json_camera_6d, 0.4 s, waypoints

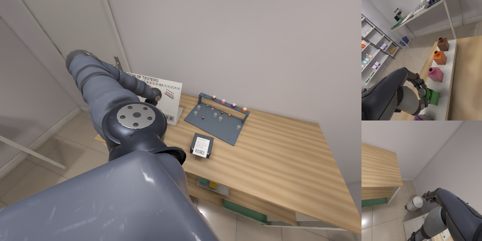R 468 379 -52, 0 63 77, 89 -36 29, 96, tips 15 -12 123, 21 106 124, 4 106 125, -13 107 122, -28 104 102. L -233 21 776, 0 63 77, 84 -42 35, 20, tips 15 -29 124, 24 -64 125, 6 -65 125, -10 -42 56, -22 -42 51. Base. Head 63 51. Camera 725, 0 -63 -77
{"right": {"position": [0.468, 0.379, -0.052], "rotation": [-0.459, -0.688, 0.562, 0.888, -0.356, 0.291], "gripper": 0.096, "thumb": [0.015, -0.012, 0.123], "index": [0.021, 0.106, 0.124], "middle": [0.004, 0.106, 0.125], "ring": [-0.013, 0.107, 0.122], "little": [-0.028, 0.104, 0.102]}, "left": {"position": [-0.233, 0.021, 0.776], "rotation": [-0.544, -0.651, 0.530, 0.839, -0.419, 0.346], "gripper": 0.020, "thumb": [0.015, -0.029, 0.124], "index": [0.024, -0.064, 0.125], "middle": [0.006, -0.065, 0.125], "ring": [-0.010, -0.042, 0.056], "little": [-0.022, -0.042, 0.051]}, "base": [0.000, 0.000, 0.000], "head": [1.094, 0.886]}

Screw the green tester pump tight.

{"right": {"position": [0.468, 0.378, -0.052], "rotation": [-0.460, -0.688, 0.562, 0.888, -0.356, 0.291], "gripper": 0.096, "thumb": [0.015, -0.012, 0.123], "index": [0.021, 0.106, 0.124], "middle": [0.004, 0.106, 0.125], "ring": [-0.013, 0.107, 0.122], "little": [-0.028, 0.104, 0.102]}, "left": {"position": [-0.233, 0.022, 0.777], "rotation": [0.268, -0.746, 0.609, 0.963, 0.209, -0.167], "gripper": 0.005, "thumb": [0.018, -0.058, 0.113], "index": [0.021, -0.049, 0.120], "middle": [0.006, -0.051, 0.119], "ring": [-0.010, -0.042, 0.056], "little": [-0.021, -0.041, 0.051]}, "base": [0.000, 0.000, 0.000], "head": [1.092, 0.885]}
